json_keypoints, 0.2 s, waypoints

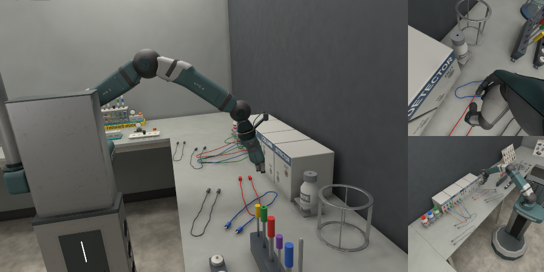R -38 -658 142, 55 -31 -78, -81 2 -59, 12, tips 17 28 106, 17 66 108, 6 43 74. Base. Camera -998 -322 588, 95 -13 -30, -16 -98 -8
{"arm": {"points": [-104.2, -621.4, 234.8, -25.2, -658.5, 151.0, -50.7, -657.8, 132.5], "thumb": [17.1, 27.8, 106.5], "index": [17.4, 65.7, 107.8], "middle": [6.2, 43.1, 73.9]}, "base": [0.0, 0.0, 0.000]}

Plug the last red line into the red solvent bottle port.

{"arm": {"points": [-96.1, -620.0, 226.9, -15.1, -653.9, 143.4, -43.5, -655.7, 123.7], "thumb": [17.1, 25.8, 106.5], "index": [17.4, 67.7, 107.9], "middle": [6.2, 43.2, 74.1]}, "base": [-0.1, 0.0, 0.000]}
